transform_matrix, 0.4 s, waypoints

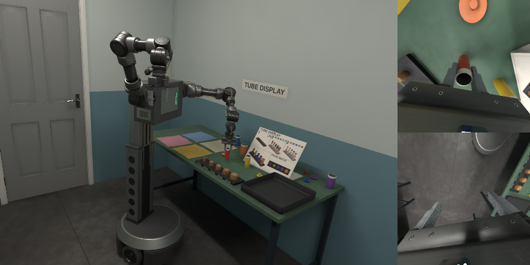R 386 -502 1372, 0 0 -100, 0 100 0, 110. L 490 299 879, 0 0 -100, 92 38 0, 31. Base. Camera 1148 -1592 1636, -42 86 -30, 89 46 7
right matrix: -1.000 0.001 -0.001 0.386 0.001 1.000 0.000 -0.502 0.001 0.000 -1.000 1.372; gripper: 0.110
left matrix: -0.380 0.925 -0.002 0.490 0.925 0.380 0.000 0.299 0.000 -0.002 -1.000 0.879; gripper: 0.031
base: 0.000 0.000 0.000

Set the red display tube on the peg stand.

right matrix: -1.000 0.000 0.000 0.385 0.000 1.000 0.000 -0.503 0.000 0.000 -1.000 1.371
left matrix: -0.376 0.926 0.000 0.479 0.926 0.376 -0.003 0.287 -0.003 -0.001 -1.000 0.936; gripper: 0.026
base: 0.001 0.000 0.000
